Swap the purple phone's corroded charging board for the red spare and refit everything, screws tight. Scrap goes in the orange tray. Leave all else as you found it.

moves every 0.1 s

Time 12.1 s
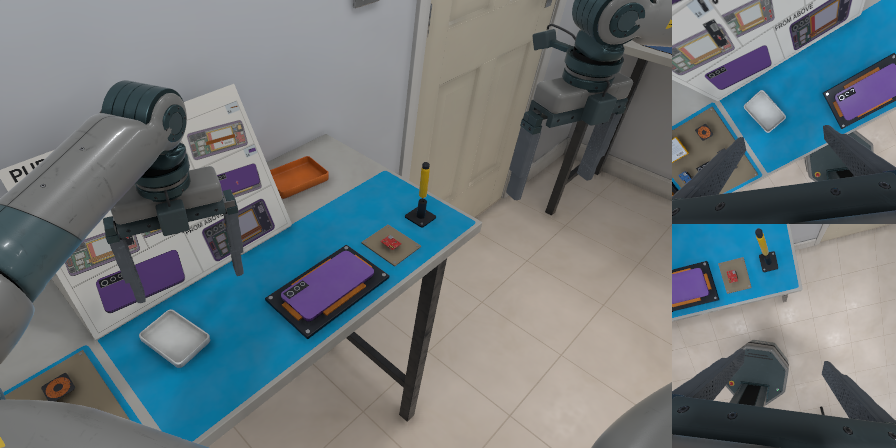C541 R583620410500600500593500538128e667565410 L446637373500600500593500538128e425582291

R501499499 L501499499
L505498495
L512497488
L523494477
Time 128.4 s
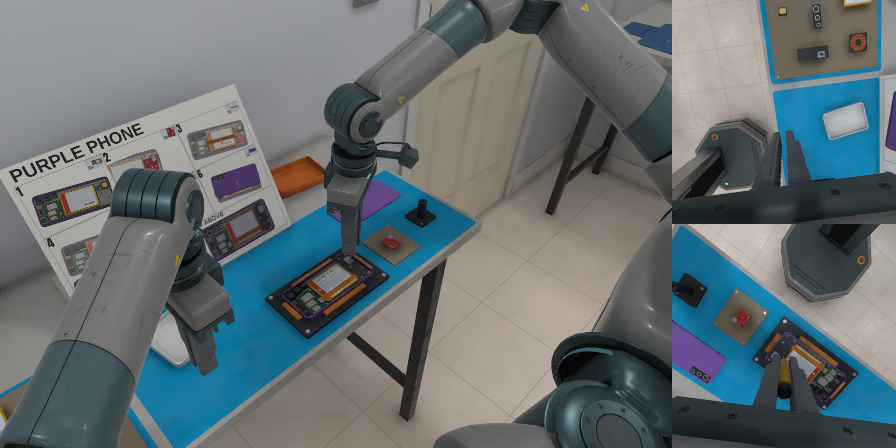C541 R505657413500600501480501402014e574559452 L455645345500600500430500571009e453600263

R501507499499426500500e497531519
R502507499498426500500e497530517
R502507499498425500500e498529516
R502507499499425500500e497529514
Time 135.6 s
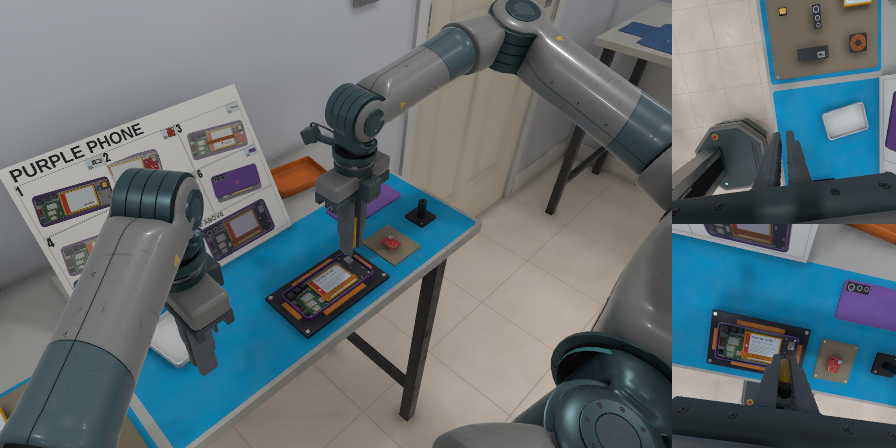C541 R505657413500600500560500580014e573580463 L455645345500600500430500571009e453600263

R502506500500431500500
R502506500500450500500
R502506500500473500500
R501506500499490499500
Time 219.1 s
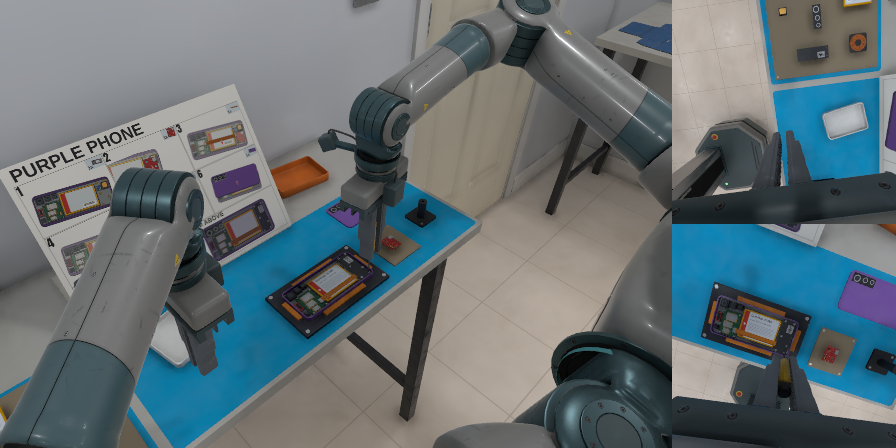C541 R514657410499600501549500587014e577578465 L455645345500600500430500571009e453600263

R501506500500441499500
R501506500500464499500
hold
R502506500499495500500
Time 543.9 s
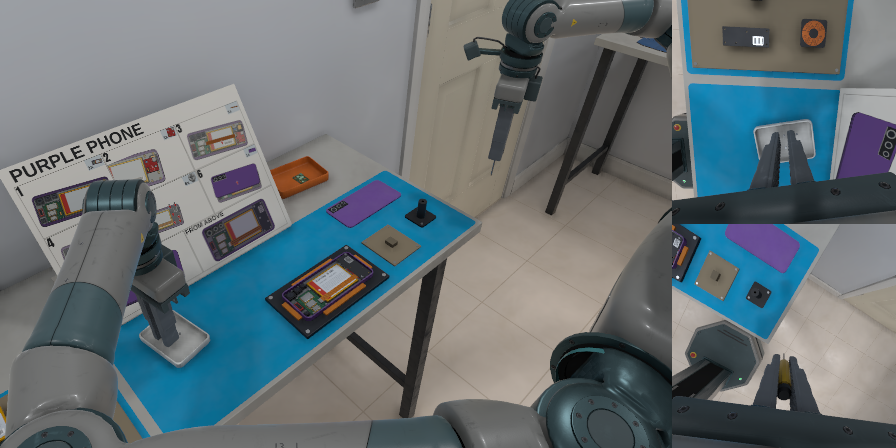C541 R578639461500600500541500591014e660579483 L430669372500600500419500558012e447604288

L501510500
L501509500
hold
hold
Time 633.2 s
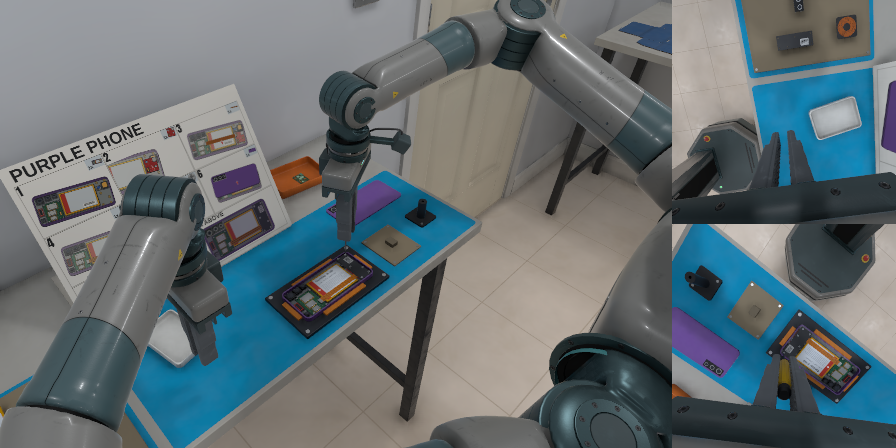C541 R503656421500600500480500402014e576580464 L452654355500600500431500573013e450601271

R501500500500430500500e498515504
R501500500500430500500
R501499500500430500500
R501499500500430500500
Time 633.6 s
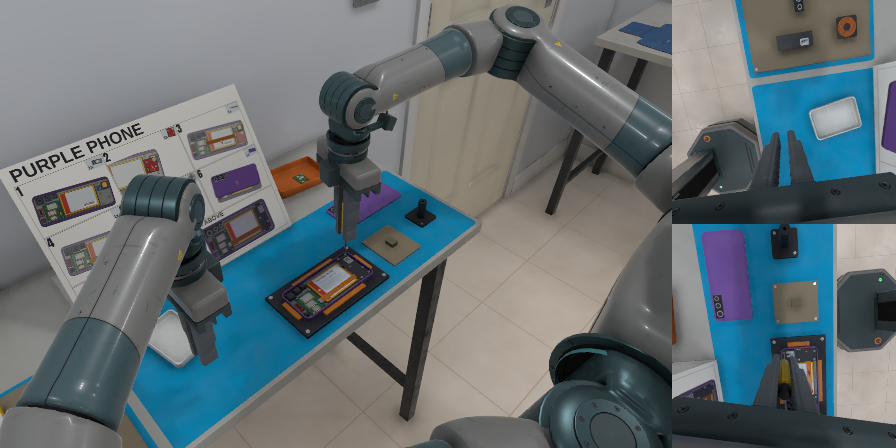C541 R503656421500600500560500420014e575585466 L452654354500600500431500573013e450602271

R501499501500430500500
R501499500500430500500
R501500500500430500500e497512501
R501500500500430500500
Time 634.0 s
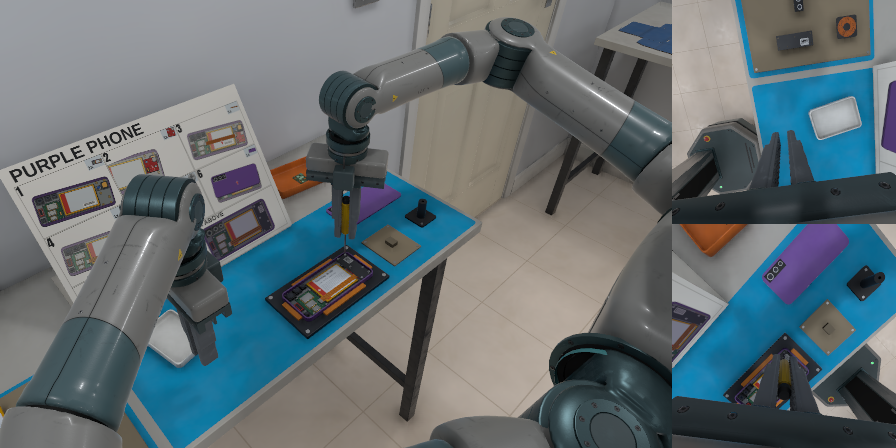C541 R503656421500600500600500493014e575590467 L452654355500600500431500573013e450602271

R501500500500430500500
R501499500500430500500
R501499500500430500500
R502499499501429500500
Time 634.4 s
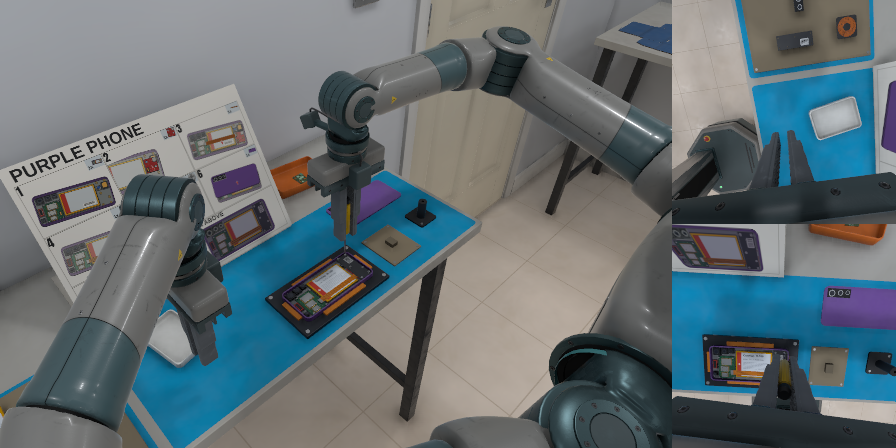C541 R503656421500600499571501570014e574594467 L452654355500600500431500573013e450602271

R502499500501429500500e498507500
R502500499501435500500
R501504500500456500500
R501508499500484500500
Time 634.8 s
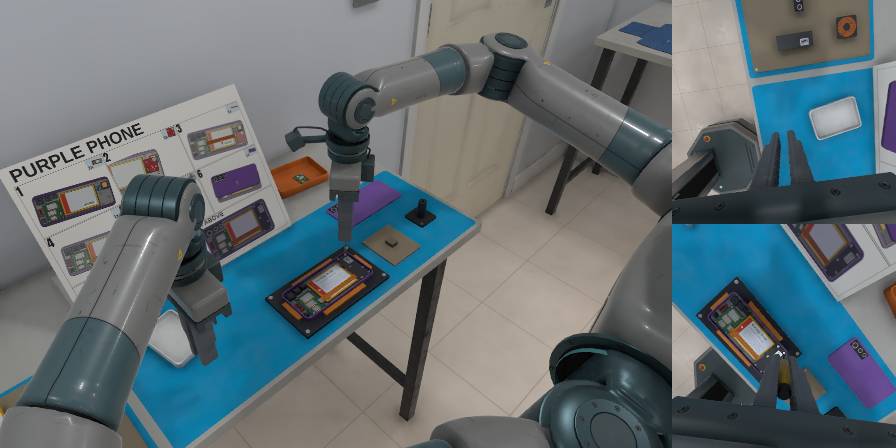C541 R503657421500600500503500600014e574596468 L452654354500600500431500573013e450601271

R501506500500519500500
R501505500500547500500
R501505501500564500500
R501505501500570500500
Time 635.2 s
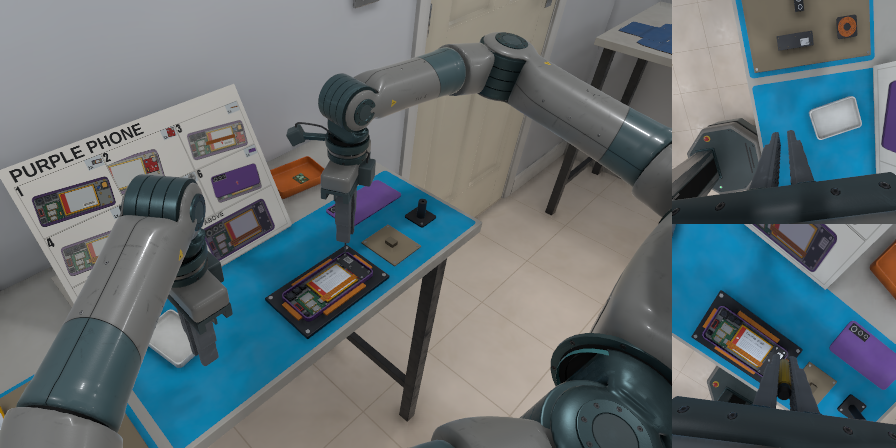C541 R503657421500600500541500591014e574595467 L452654354500600500431500573013e450601271

R502505501500571500500e502494500
R502505501500572501500e502493500
R502505501500572501500e502493500
R502505500500572500500e501493499
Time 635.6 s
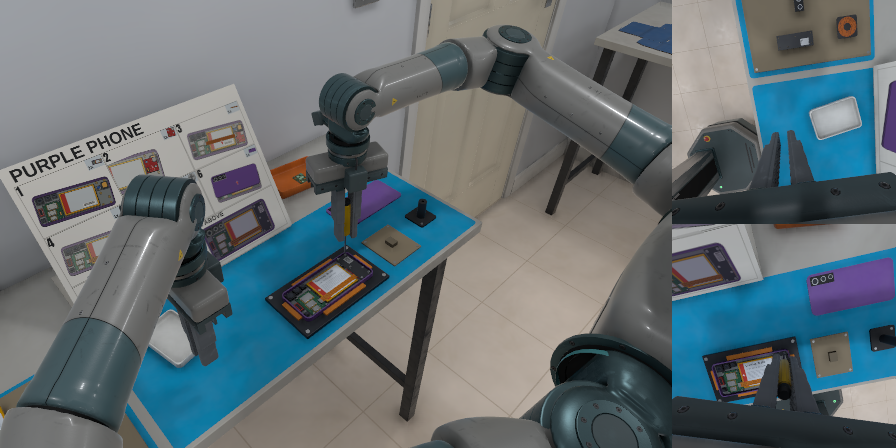C541 R503657421500600500596500529014e574592467 L452654354500600500431500573013e450602271

R502505500500572500500e500493498
R502505500500572500500e500492498
R502505500500571500500e500492498
R502505500499571500500e500492498
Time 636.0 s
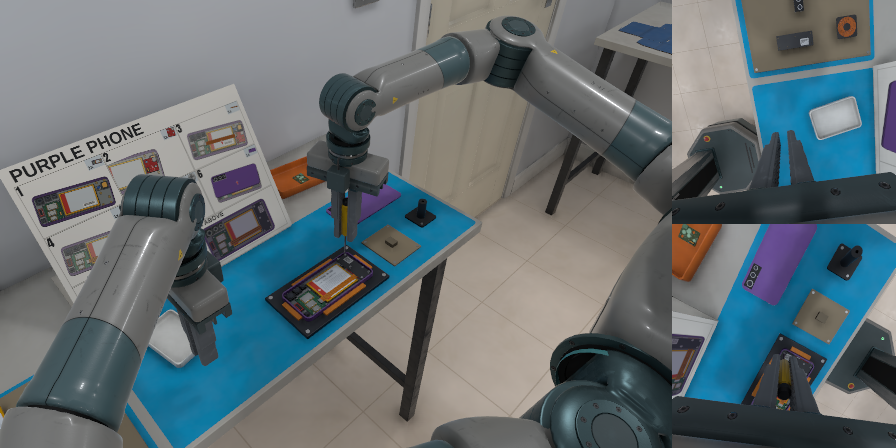C541 R503657421500600500585501447014e575588467 L452654354500600500431500573013e450601271

R502505500500571500500e500492497
R502505500500572500500e500491497
R502505499500572500500e500489496
R502505499500572500500
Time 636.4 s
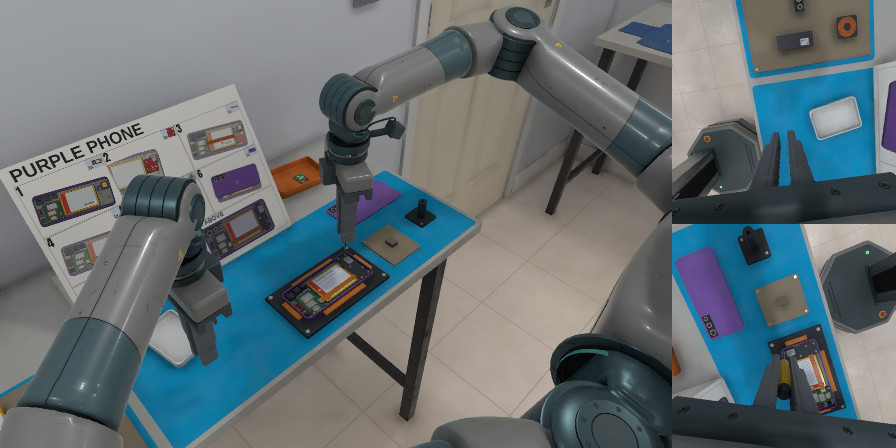C541 R503657421500600500516500401014e575584466 L452654354500600500431500573013e450601271

R502505499500572500500
R501505499499572500500
R501505499499571500500
R501505499499571500500
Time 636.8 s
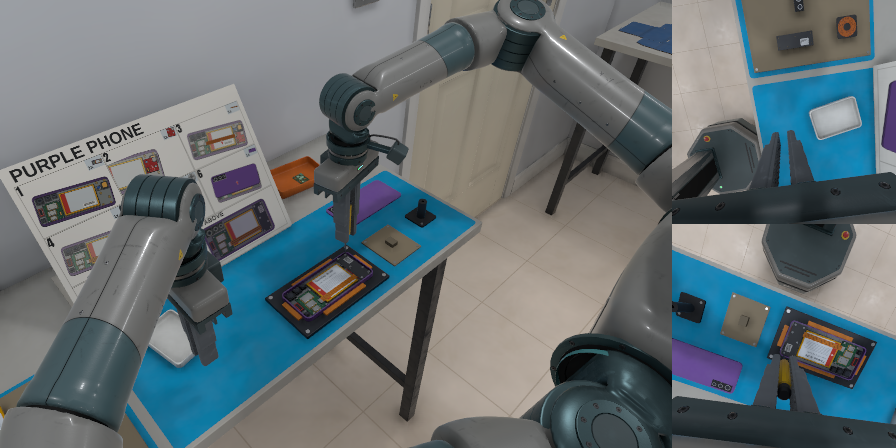C541 R503657421500600500436500423014e576579464 L452654354500600500431500573013e450602271

R501505499500572500500e499485492
R501505499500573500500e499483491
R501505499500574500500e499482490
R501505500500575500500e499483490
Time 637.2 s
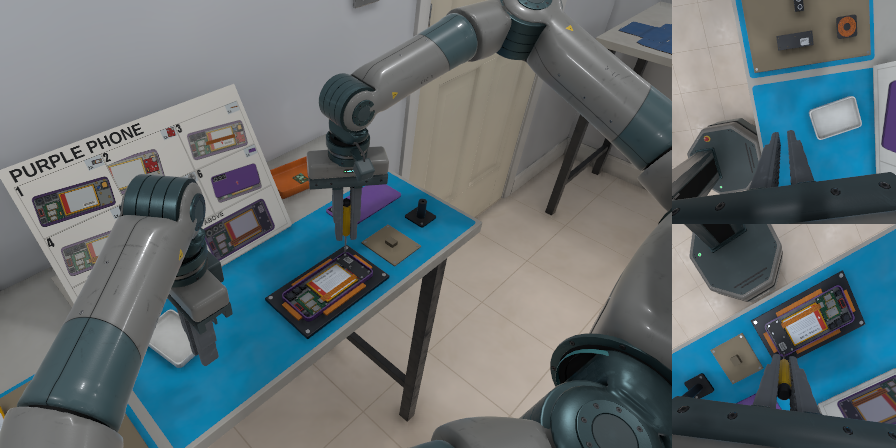C541 R503657421500600500400500499014e576572461 L452654354500600500431500573013e450602271

R501505500500570500500e499484490
R501505500500548500500
R501505500500524500500
hold
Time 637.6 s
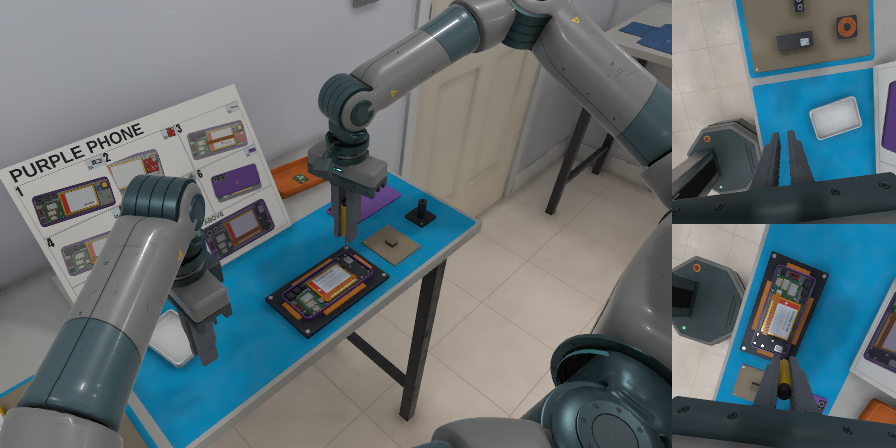C541 R503657421500600500418500558014e576567458 L452654354500600500431500573013e450602271

hold
hold
R501501500500500501500
R501497500500495501500
R501496500500474500500
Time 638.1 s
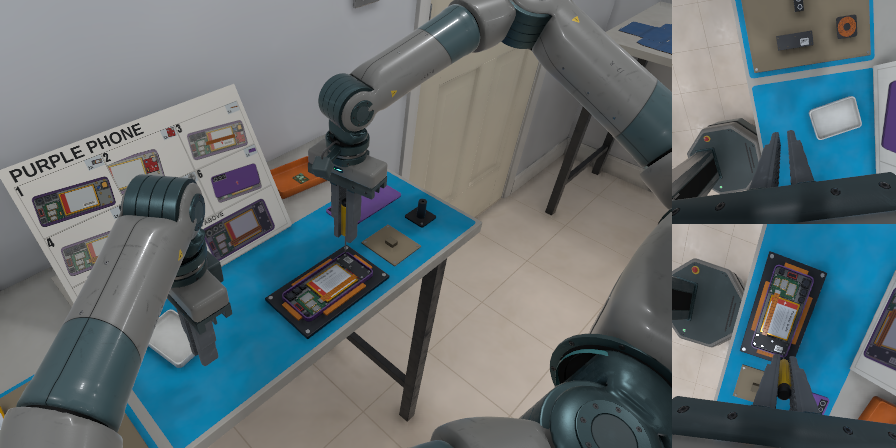C541 R503657421500600500418500557014e576567458 L452654355500600500431500573013e450602271

R502496500500451500500
R502497499500435500500
R502499500500429500500
R502499500500427500500
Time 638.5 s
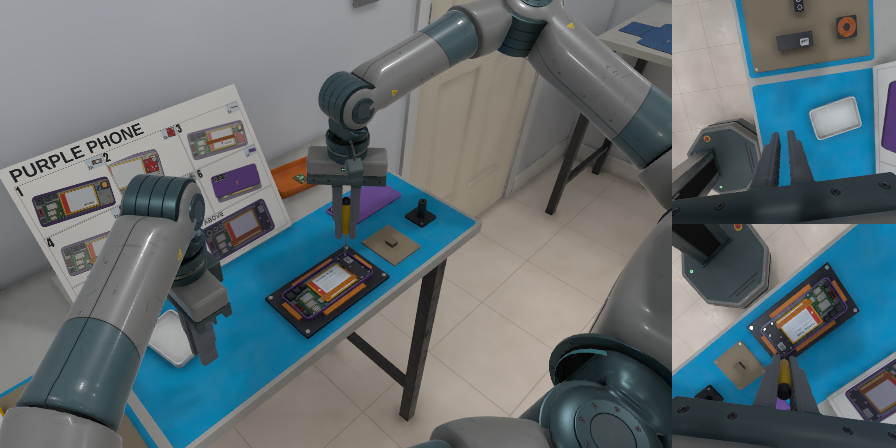C541 R503656421500600500400500494014e576572461 L452654355500600500431500573013e450602271

R502500500500427500500
R502499500500428500500e498518507
R502500500500429500500
R501499500500429500500
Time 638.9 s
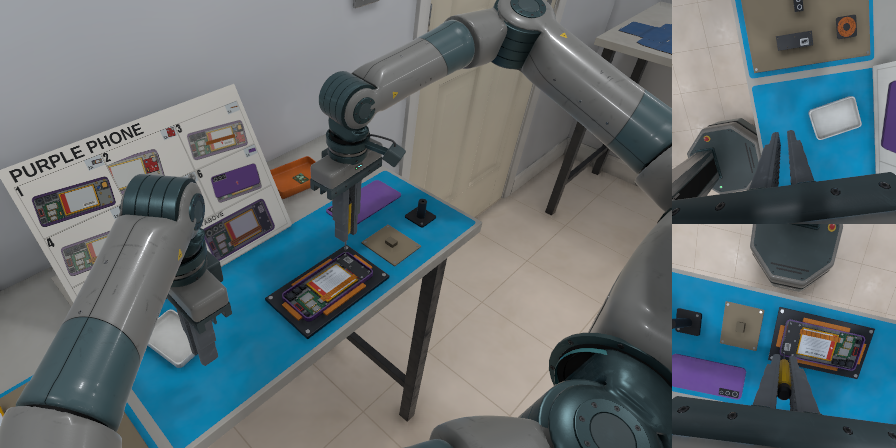C541 R503656421500600500441500419014e576579464 L452654355500600500431500573013e450601271

R501500500500429500500
R501500501500430500500
R501499501500430500500
R501499500500430500500e498514503
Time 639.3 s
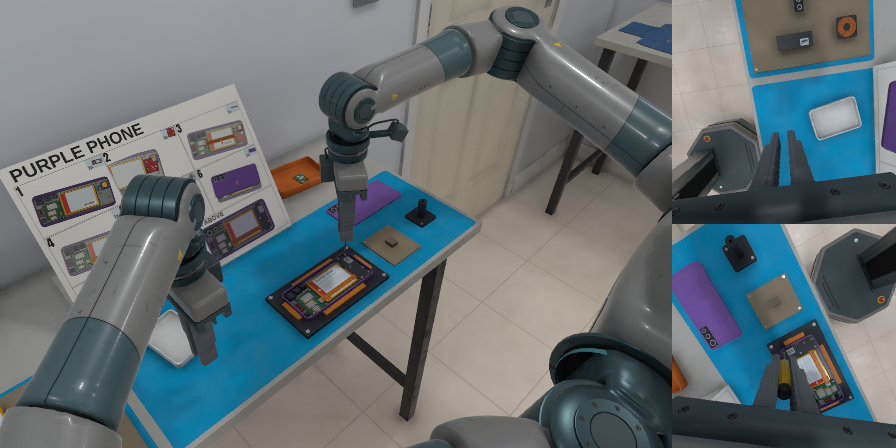C541 R503656421500600500522500403014e575585466 L452654355500600500431500573013e450601271

R502499500500430500500
R501499500500430500500
R501500501500430500500
R501499500500430500500
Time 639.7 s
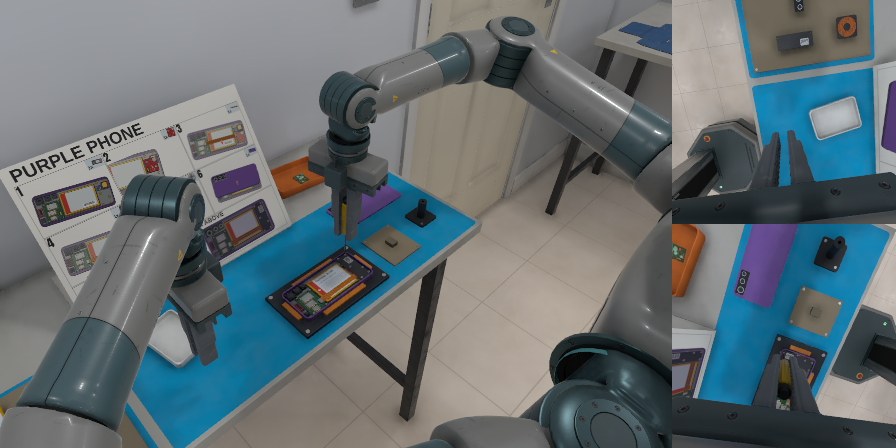C541 R503656421500600500588500452014e575589467 L452654354500600500431500573013e450601271

R501500500500430500500e498511501
R501499500500430500500
R501499500500430500500
R501499500500430500500
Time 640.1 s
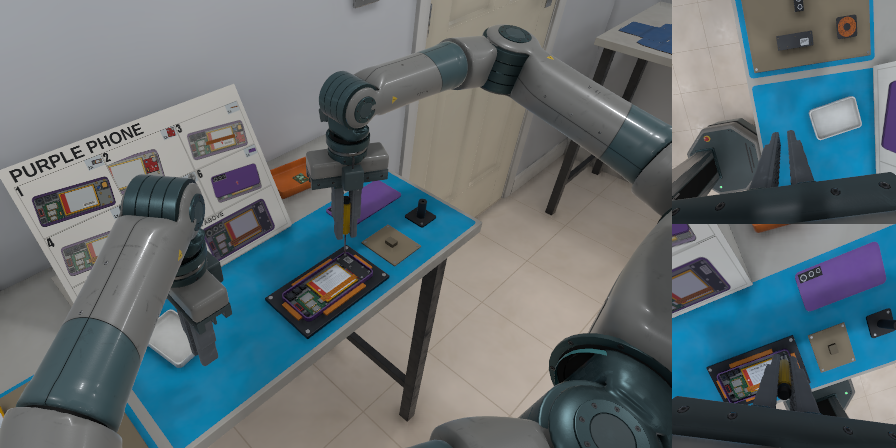C541 R503656421500600500594500535014e574593467 L452654354500600500431500573013e450602271

R501500500501430500500
R501500500501430500500
R502499499501430500500
R502500499500435500500e498508500
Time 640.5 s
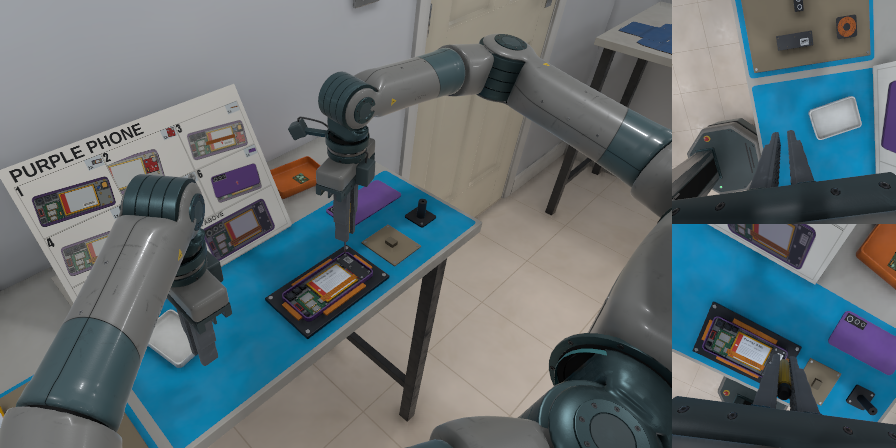C541 R503657421500600500536500593014e574597468 L452654355500600500431500573013e450602271

R501504499500456500500
R501507500500483500500e499499499
R501506500500519500500e501486498
R502505500500547500500e502483498
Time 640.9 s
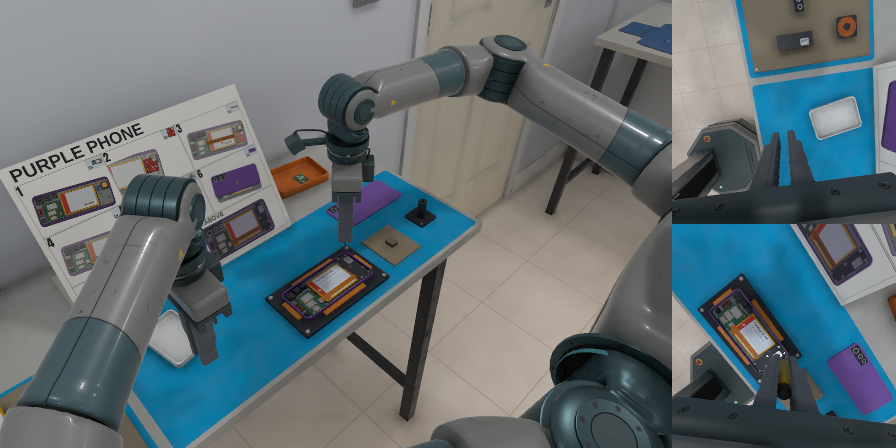C541 R503657421500600500506500600014e574596467 L452654354500600500431500573013e450602271

R502505501500564500500e501487498
R502505501500570500500e502490499
R502505501500571500500
R502505500500572500500
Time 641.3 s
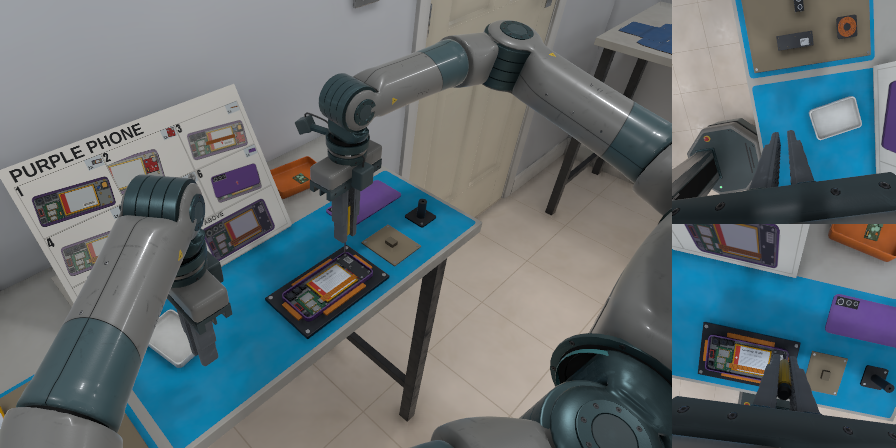C541 R503657421500600500575500566014e575590467 L452654354500600500431500573013e450602271

R502505500500572500500
R502505500499572500500
R502505500499571500500e501491498
R502505500499571500500e501489497
